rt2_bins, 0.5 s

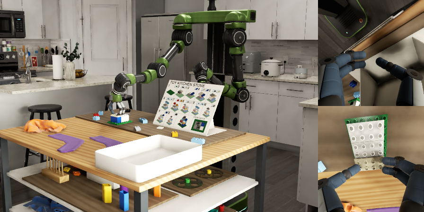R 726 -205 933, -1 0 -100, -1 100 0, 44, tips 0 -31 128, 12 30 130, -12 30 130. L 342 170 994, 0 0 -100, 64 77 0, 20, tips 0 19 129, 12 -18 131, -12 -18 131. Base. Camera 2232 1605 1410, -71 -68 -18, -69 72 0

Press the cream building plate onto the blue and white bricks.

0 129 127 151 126 127 130 157 128 128 128 128 129 129 128 129 129 128 128 128 128 128 128 215 128 128 128 128 128 128 128 128 128 128 128 128
